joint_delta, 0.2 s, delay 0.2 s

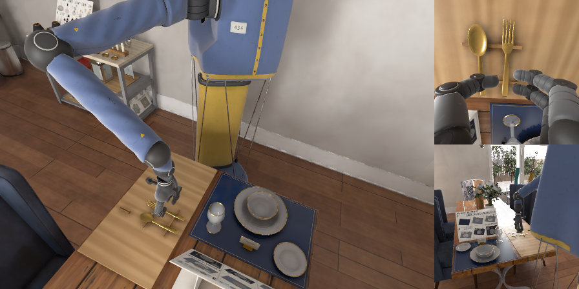R joints 80 57 -116 108 -58 -16 -8, 607 -390 828, 0 0 -100, -83 56 0, 25, tips 0 -26 158, 15 21 160, -15 22 160. Torso joints 887. Camera 1159 -369 1758, -68 20 -70, 18 98 10

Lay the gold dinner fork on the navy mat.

R495498500495505499497497t500503500i500500500m500500500
